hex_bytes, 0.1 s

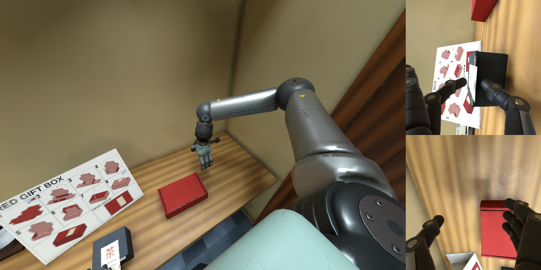R -12 590 490, -8 99 15, 48 16 -86, 101, tips 0 -61 145, 23 59 147, 0 58 147, -23 59 147. L -320 691 45, -20 13 97, 6 99 -12, 23, tips 0 22 145, 23 -98 133, 0 -19 146, -23 -99 133. Base. Camera 1550, 0 66 75, 100 0 0

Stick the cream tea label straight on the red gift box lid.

800800800800800800311800800800800800800800800800800800800800800800800800800E148007F0800800800800800813800800800800800800800
